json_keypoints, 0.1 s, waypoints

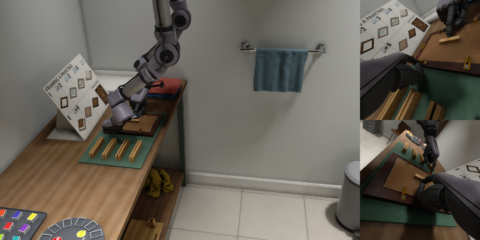R 189 -87 15, 7 14 -99, 48 87 16, 0, tips 33 78 94, 27 114 120, 5 40 64, -11 37 59, -27 37 54. L 269 131 23, 7 -8 -99, -65 75 -10, 0, tips 33 -78 95, 26 -109 122, 5 -40 64, -11 -38 59, -27 -36 55. Base. Camera -138 1622 996, 6 -86 -51, -100 -5 -4
{"right": {"points": [181.4, -104.2, 133.4, 184.5, -95.5, 13.4, 194.0, -78.2, 16.5], "thumb": [32.7, 78.0, 94.5], "index": [26.8, 113.6, 119.9], "middle": [5.0, 40.0, 63.6], "ring": [-11.2, 37.5, 58.7], "little": [-26.9, 36.5, 54.4]}, "left": {"points": [260.6, 140.3, 142.7, 262.3, 138.4, 22.3, 275.3, 123.3, 24.4], "thumb": [32.8, -78.0, 94.6], "index": [26.3, -108.6, 121.8], "middle": [5.0, -40.1, 64.1], "ring": [-11.2, -37.8, 58.9], "little": [-26.9, -36.3, 54.9]}, "base": [0.0, 0.0, 0.000]}

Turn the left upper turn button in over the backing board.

{"right": {"points": [180.3, -102.5, 125.0, 180.9, -100.2, 4.6, 190.8, -82.9, 6.7], "thumb": [33.4, 78.3, 95.0], "index": [23.9, 86.4, 126.5], "middle": [5.0, 39.9, 65.3], "ring": [-11.0, 37.5, 59.2], "little": [-26.6, 36.6, 54.3]}, "left": {"points": [261.2, 123.5, 141.8, 263.2, 121.3, 21.4, 273.5, 104.3, 23.6], "thumb": [32.9, -78.0, 94.6], "index": [27.0, -111.1, 120.6], "middle": [5.0, -40.1, 64.7], "ring": [-11.0, -37.9, 58.9], "little": [-26.6, -35.5, 55.3]}, "base": [0.0, -0.3, -0.001]}
